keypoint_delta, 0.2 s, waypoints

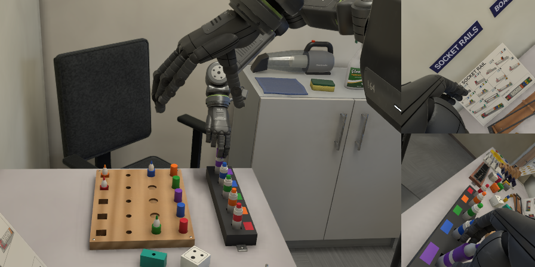R 101 622 1191, 0 100 0, 9 0 -100, 27, tips 13 19 105, 20 59 106, 5 59 105, -9 34 56, -18 33 50. L 17 233 579, 0 100 0, 99 0 13, 81, tips 13 10 103, 18 -89 104, 3 -90 105, -11 -90 102, -24 -88 86. Base. Camera 720, 3 43 90, 100 -7 0

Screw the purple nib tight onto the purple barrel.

R500499500470500491528500506t499500500i500500500m500500500r500500500l500500500 L500500499500500501500500501 B500500500
